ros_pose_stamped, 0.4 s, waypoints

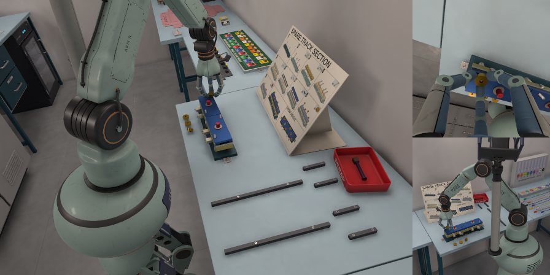R 322 360 90, 0 0 -100, -18 -98 0, 22, tips 0 -18 146, 15 11 146, -19 8 147. Base. Camera 179 -619 677, 7 77 -63, 97 -20 -13
pose: {position: {x: 0.3224, y: 0.3603, z: 0.0899}, orientation: {x: -0.996, y: 0.088, z: 0.000, w: 0.001}}
gripper: {position: 0.0224}
thumb: {thumb_x: 0.0000, thumb_y: -0.0184, thumb_z: 0.1463}
index: {index_x: 0.0151, index_y: 0.0107, index_z: 0.1463}
middle: {middle_x: -0.0188, middle_y: 0.0084, middle_z: 0.1469}
base: {forward: 0.0000, left: 0.0000, turn_left: 0.000}

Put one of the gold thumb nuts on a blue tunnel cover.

pose: {position: {x: 0.3225, y: 0.3595, z: 0.0893}, orientation: {x: -0.927, y: -0.374, z: 0.000, w: 0.000}}
gripper: {position: 0.0289}
thumb: {thumb_x: 0.0000, thumb_y: -0.0225, thumb_z: 0.1463}
index: {index_x: 0.0187, index_y: 0.0115, index_z: 0.1463}
middle: {middle_x: -0.0206, middle_y: 0.0111, middle_z: 0.1467}
base: {forward: -0.0006, left: 0.0000, turn_left: 0.000}
